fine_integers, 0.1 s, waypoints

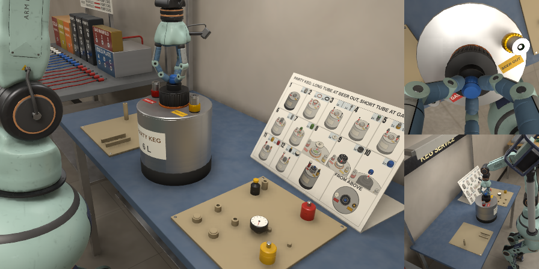R 355 50 282, 0 0 -100, -83 -55 0, 20, tips 0 -18 145, 15 9 146, -15 9 145. Base. Camera -136 -755 556, 53 73 -43, 81 -59 1
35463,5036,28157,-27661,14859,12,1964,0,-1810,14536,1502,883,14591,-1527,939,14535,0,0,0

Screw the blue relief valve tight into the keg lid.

35514,5126,28255,-26299,17150,0,521,0,-987,14166,399,212,13959,-517,149,13941,-37,-3,-6
